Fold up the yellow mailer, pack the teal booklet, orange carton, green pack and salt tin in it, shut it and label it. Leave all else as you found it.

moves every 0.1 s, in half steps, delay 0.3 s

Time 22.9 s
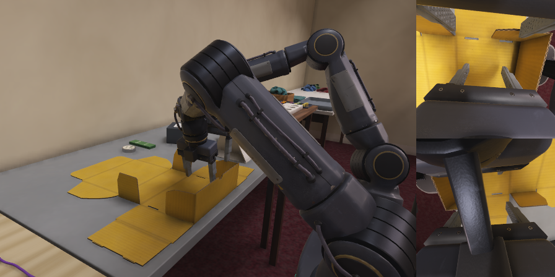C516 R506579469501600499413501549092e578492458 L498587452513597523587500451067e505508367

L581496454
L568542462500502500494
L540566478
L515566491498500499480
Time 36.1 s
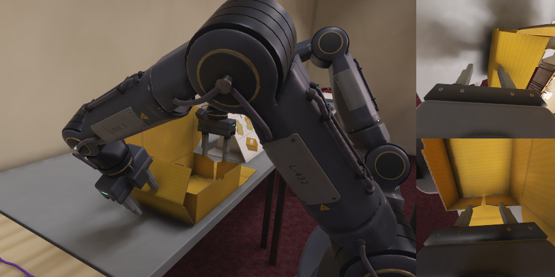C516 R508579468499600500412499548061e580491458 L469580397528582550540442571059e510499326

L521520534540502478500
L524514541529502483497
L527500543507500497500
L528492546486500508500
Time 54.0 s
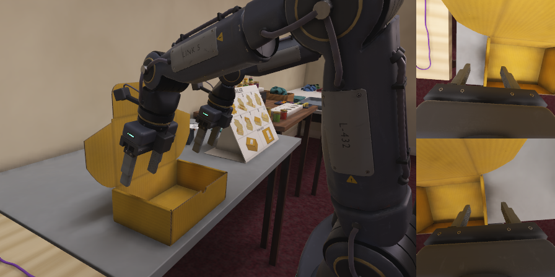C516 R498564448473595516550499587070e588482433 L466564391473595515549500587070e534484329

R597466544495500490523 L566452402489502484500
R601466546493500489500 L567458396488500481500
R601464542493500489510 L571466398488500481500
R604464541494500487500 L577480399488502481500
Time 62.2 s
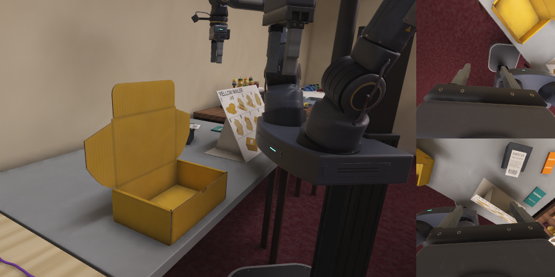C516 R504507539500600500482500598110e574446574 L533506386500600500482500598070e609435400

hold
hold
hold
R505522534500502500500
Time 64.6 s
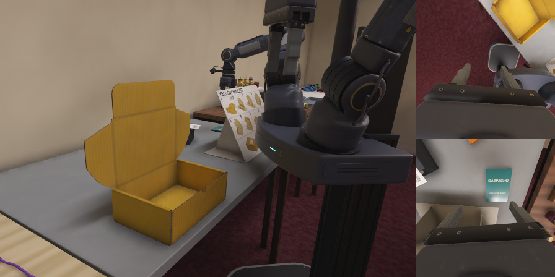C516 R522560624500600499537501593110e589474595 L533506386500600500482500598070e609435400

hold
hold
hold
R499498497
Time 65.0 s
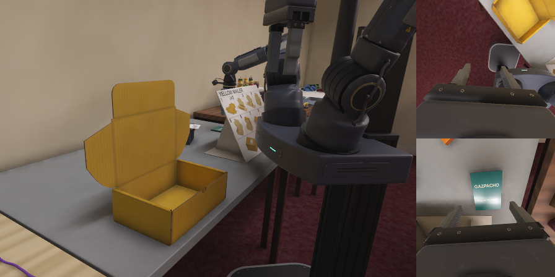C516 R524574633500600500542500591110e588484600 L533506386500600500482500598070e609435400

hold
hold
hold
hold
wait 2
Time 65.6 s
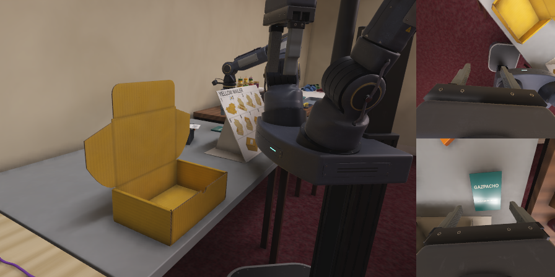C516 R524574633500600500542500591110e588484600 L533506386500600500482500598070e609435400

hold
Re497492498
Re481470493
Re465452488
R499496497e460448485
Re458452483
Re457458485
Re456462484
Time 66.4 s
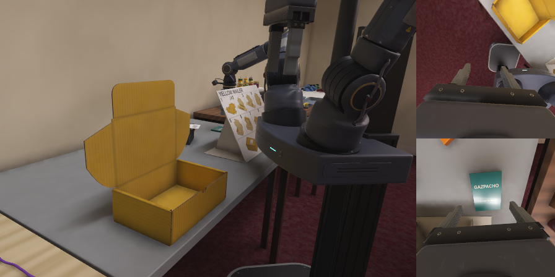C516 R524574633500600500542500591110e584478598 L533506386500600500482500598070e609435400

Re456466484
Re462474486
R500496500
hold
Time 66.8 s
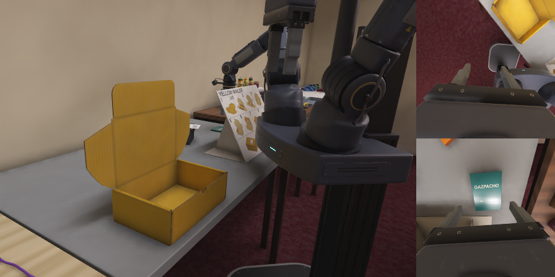C516 R524574633500600500542500591110e575469595 L533506386500600500482500598070e609435400

hold
hold
R501536503e508534521
R500572507e520570540
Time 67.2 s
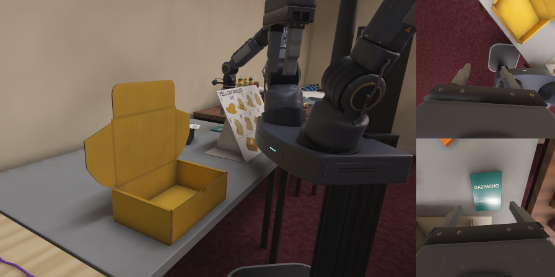C516 R524573633500600500542500591110e570465593 L533506386500600500482500598070e609435400

R500590507500502500500e528590546
R501590503500502500500e528592539
R501574498e521578527
R499556497e514562518
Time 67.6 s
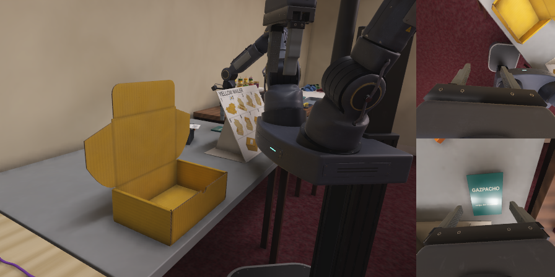C516 R524583634500600500542500591110e572472597 L533506386500600500482500598070e609435400

R500528500e511534509
Re505512503
hold
R501498498500500500493
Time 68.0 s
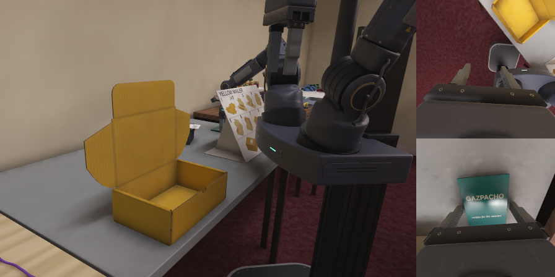C516 R524598634500600500543500590110e577489604 L533506386500600500482500598070e609435400

hold
hold
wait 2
R501498498500500500493
hold
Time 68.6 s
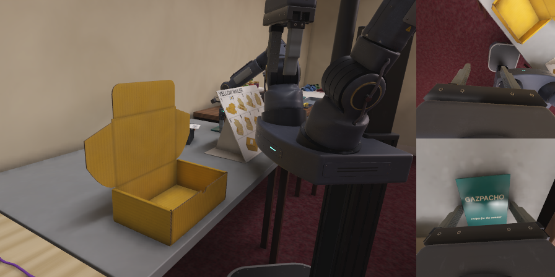C516 R524599635500600500543500590110e577491604 L533506386500600500482500598070e609435400

R501498498500500500493
hold
R501498498500500500493
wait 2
R501486498
R501472498
R500448500
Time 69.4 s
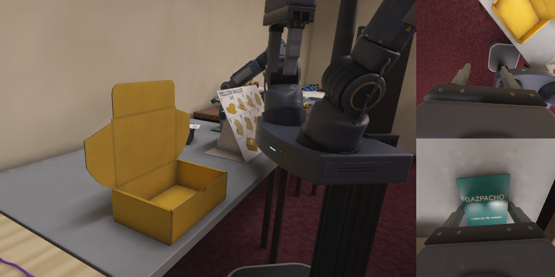C516 R524599635500600500543500590099e577491604 L533506386500600500482500598070e609435400

R498428496
R493404484
R487390468
R481386455
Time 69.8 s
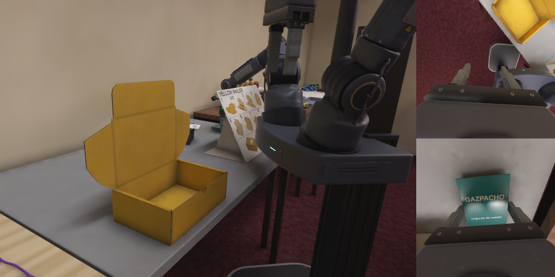C516 R524593635500600500543500590099e578487603 L533506386500600500482500598070e609435400

R479392447
R480394438500502500500
R480398431
R481406425e490422433
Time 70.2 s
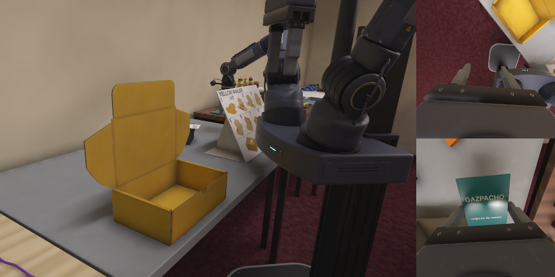C516 R521571629500600500543500590099e579472596 L533506386500600500482500598070e609435400

R484412417
R485416411499502502500
R487422407
R492440408e502452428
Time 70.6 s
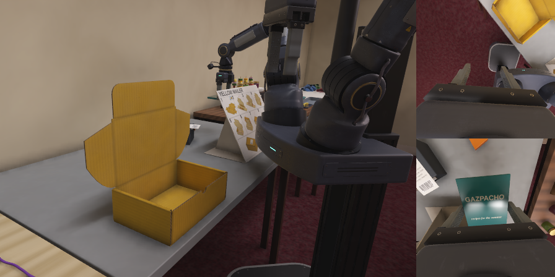C516 R517550615500600501543499590099e578454583 L533506386500600500482500598070e609435400

R494452411498500499500e531486470
R495456410e547508496
R497456399497502501500e549514505
R499462388e541514507
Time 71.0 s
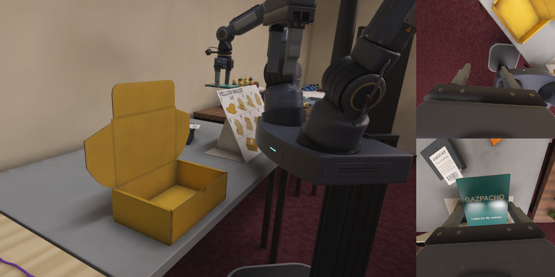C516 R514534595500600501544499590099e577440565 L533506386500600500482500598070e609435400

R500468380e528512508
R501476378e512508507
R502482379e499502506
R502488379500502500500e483498504
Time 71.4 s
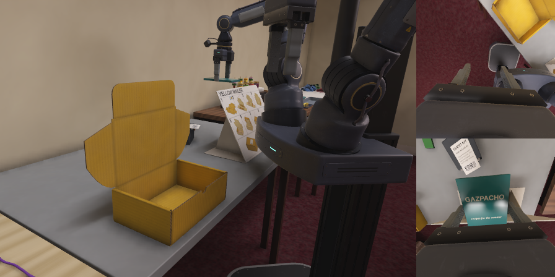C516 R513525574500600500545500589099e586442565 L533506386500600500482500598070e609435400

R501492378
R500496375497502501500
R502502376
R501508378
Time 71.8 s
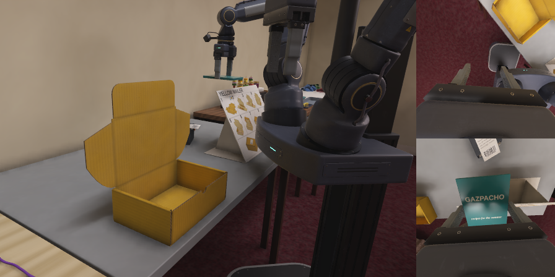C516 R513522548500600501545499589099e586442566 L533506386500600500482500598070e609435400

R499512377
R497514376
R496518375497502501500
R492522380
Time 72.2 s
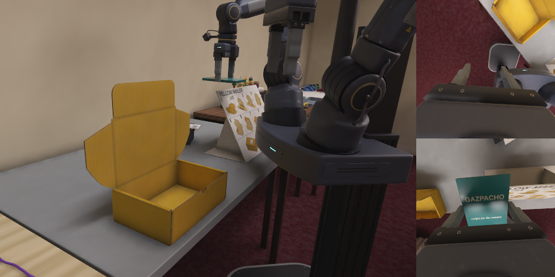C516 R513523522501600501546499589099e575438562 L533506386500600500482500598070e609435400

R490526380
R487530381e431488398
R483536383498502503500
R478540387
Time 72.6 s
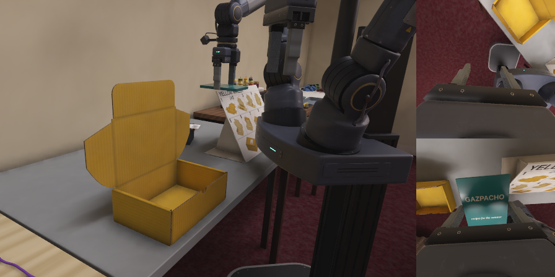C516 R513527496501600501547499588099e558432548 L533506386500600500482500598070e609435400

R473546389
R467550394
R461558396497502501500
R455564401
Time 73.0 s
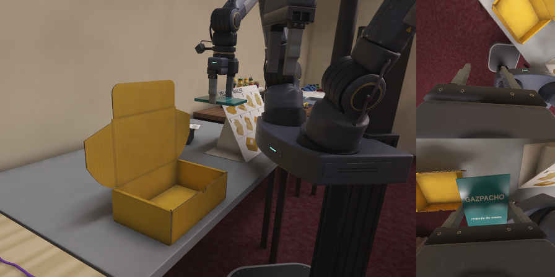C516 R509535471500600501547499588099e543431525 L533506386500600500482500598070e609435400

R453566409
R451570415
R447574422
R446578431
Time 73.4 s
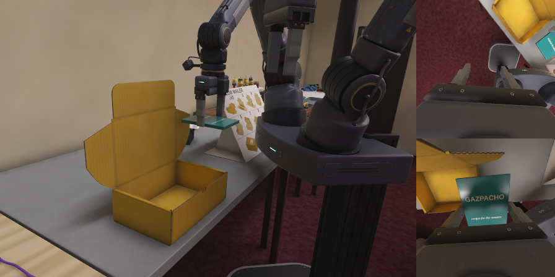C516 R502548450501600501548498588099e530439502 L533507386500600500482500598070e609435400

R454572450
R466558467
R482528487
hold
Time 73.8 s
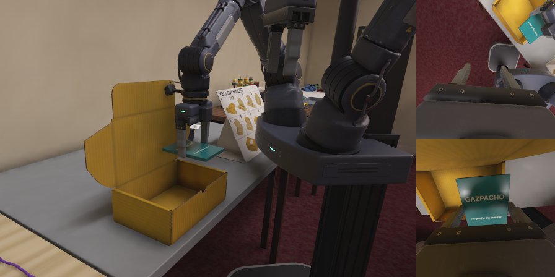C516 R491565433501600501548498588099e520454484 L533507386500600500482500598070e609435400

hold
R499496502
hold
hold
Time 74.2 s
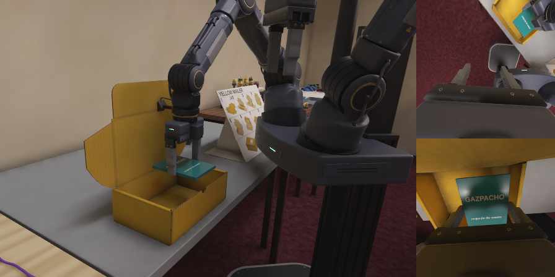C516 R487573429501600500548499588099e517461479 L533507386500600500482500598070e609435400

hold
hold
hold
R502498504
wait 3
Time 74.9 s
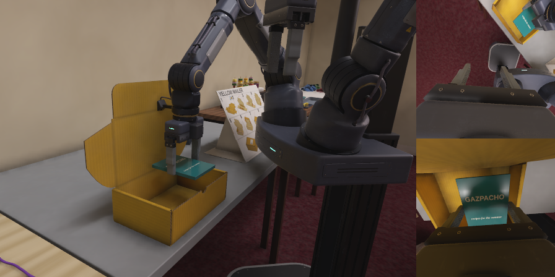C516 R487572429500600500548500588099e517461479 L533507386500600500482500598070e609435400

R494530506
R487566509499502502500
R490588508
R497588505
R501578503
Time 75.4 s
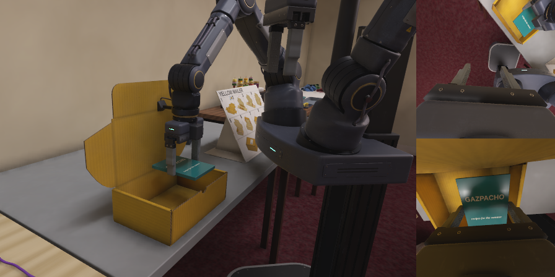C516 R486575429500600500548500588099e516462478 L533506386500600500482500598070e609435400

R501556503500500500511
R502530504
R502508501
hold
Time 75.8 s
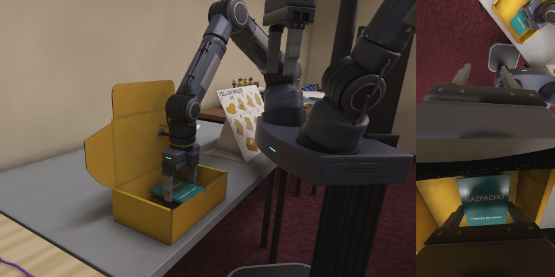C516 R485593430500600500549500587099e511474472 L533507386500600500482500598070e609435400

hold
hold
R501468503e501480513
R501436503e506458525
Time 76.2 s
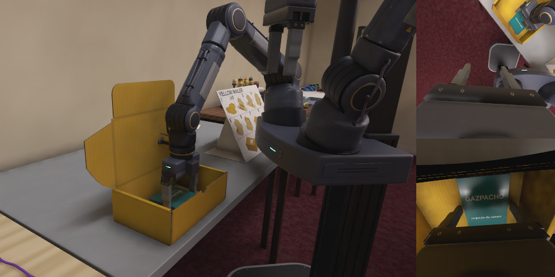C516 R485598430500600500549500587110e511477471 L533507386500600500482500598070e609435400

R501422503
R503426502
R502426501
R504422505
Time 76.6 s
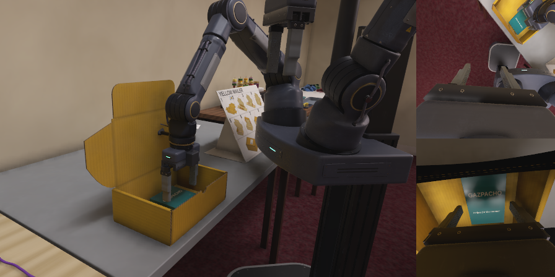C516 R485589430500600500549500587110e511472474 L533507386500600500482500598070e609435400

R521414527500498500500
R535408553500498500496
R543410574500496500500
R546418588500492500492
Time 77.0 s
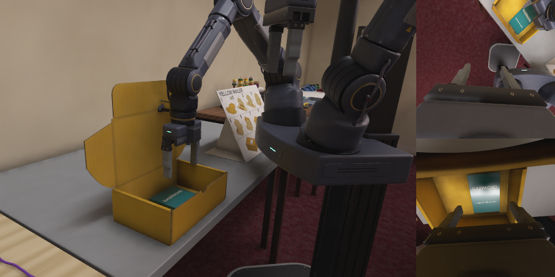C516 R486573431500600500549500587110e515462479 L533507386500600500482500598070e609435400

R544430600500490500500
R538440606501492498496
R530448611501492498500
R523454618501490498497
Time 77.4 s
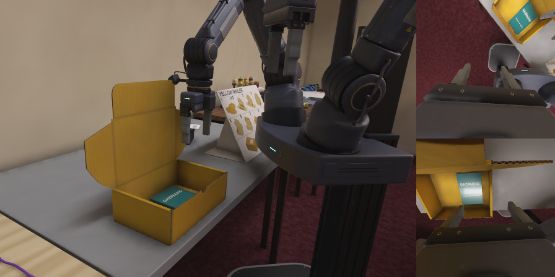C516 R495555447499600499545501589102e524445495 L533507386500600500482500598070e609435400

R513462623502490501500
R503470627502492501496
R494478626501492498500
R485484625501492498496
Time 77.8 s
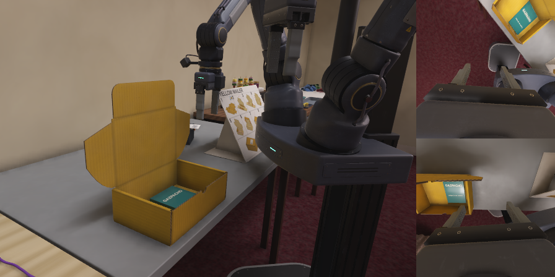C516 R500544471500600499539501592095e534435517 L533507386500600500482500598070e609435400

R480492627503490499500
R476498626502490501496
R470502623502492501500
R468506624502492501497
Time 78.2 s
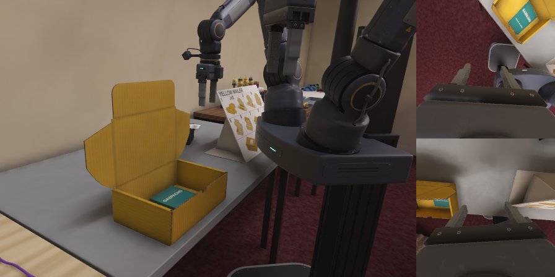C516 R499540497500600499533501594087e544432536 L533506386500600500482500598070e609435400

R463510623503492499500
R462512622503492499497
R463514620500490500500
R463518620502490501500
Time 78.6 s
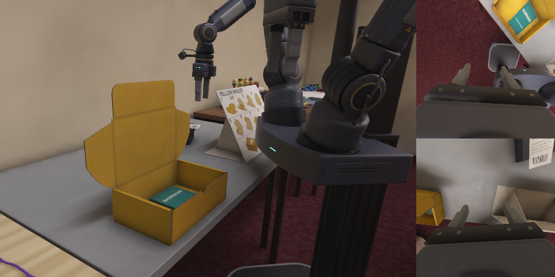C516 R493540523500600499526501596080e550433546 L533506386500600500482500598070e609435400

R464520619502492501500
R463522620502492501500
R465526620502492501500
R468528619502490501500
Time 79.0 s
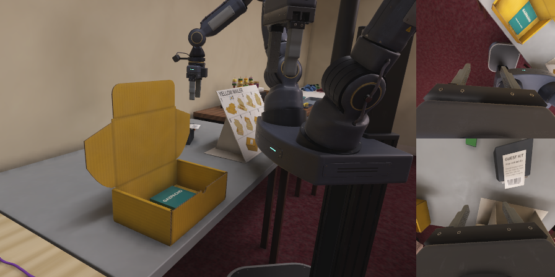C516 R484544549500600499520501598077e545434548 L533506386500600500482500598070e609435400

R472528617502490501500
R474530618502490501500
R475534619502492501500
R479538621502492501500
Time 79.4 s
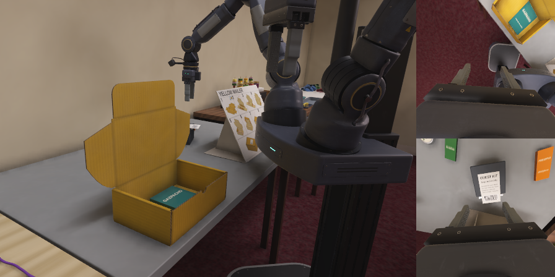C516 R477550574500600499513501599077e534440551 L533506386500600500482500598070e609435400

R484540617500490500500
R486540614499492502500
R489546616502494501500
R491550610502496501500
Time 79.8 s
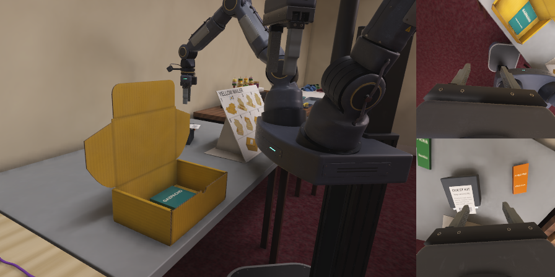C516 R472557600500600500507500600077e523450560 L533506386500600500482500598070e609435400

R495552591
R498554574
R500532538
R501510510
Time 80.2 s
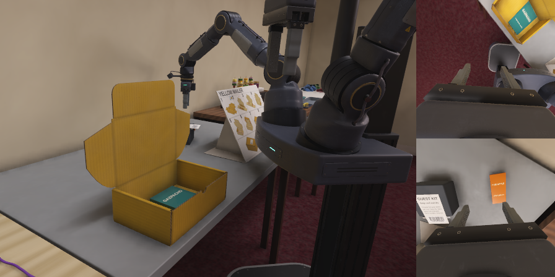C516 R470568624500600499502501600077e516467573 L533506386500600500482500598070e609435400

hold
hold
hold
hold
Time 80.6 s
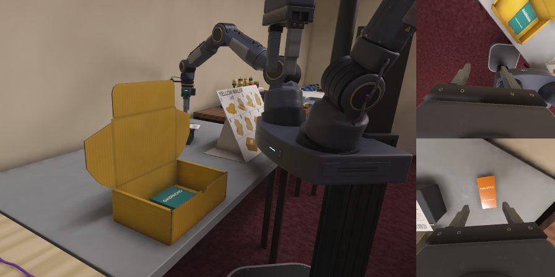C516 R470574632500600499502501600077e514478579 L533506386500600500482500598070e609435400

hold
R502496497
hold
R502496497
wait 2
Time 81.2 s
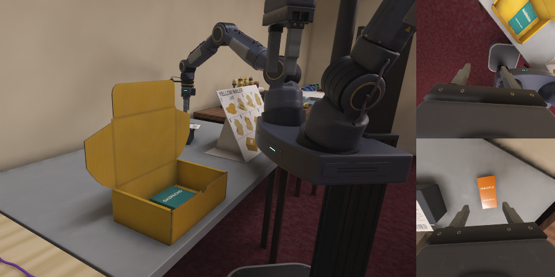C516 R470574631500600500503500600077e514477579 L533506386500600500482500598070e609435400

hold
R499534506500494500500
R495570511502488501500
R496590510500490500500
R499584506
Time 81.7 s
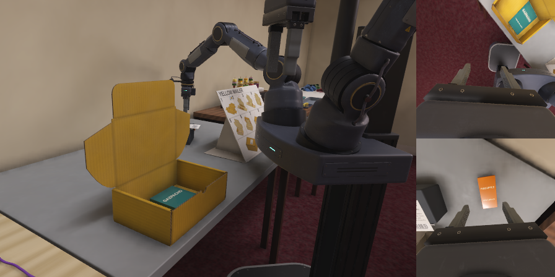C516 R469574631500600500502500600077e514477579 L533506386500600500482500598070e609435400

R502574501
R501554498
R501528498
R502506501502500501500
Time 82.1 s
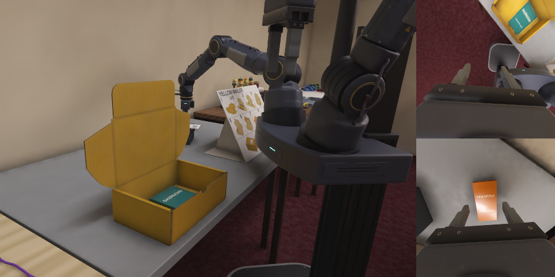C516 R469593633500600499496501600077e511490583 L533506386500600500482500598070e609435400

R503498499
R504498498500500500493
hold
hold
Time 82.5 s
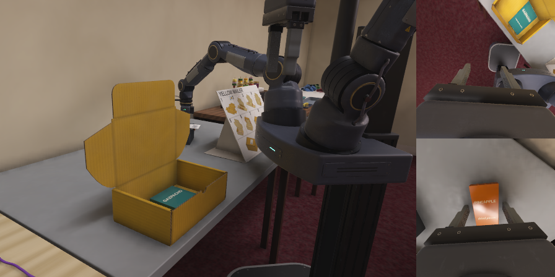C516 R468599633500600500496500600077e510495584 L533506386500600500482500598070e609435400

hold
hold
R501496498502500501493
hold
R503496499500500500493
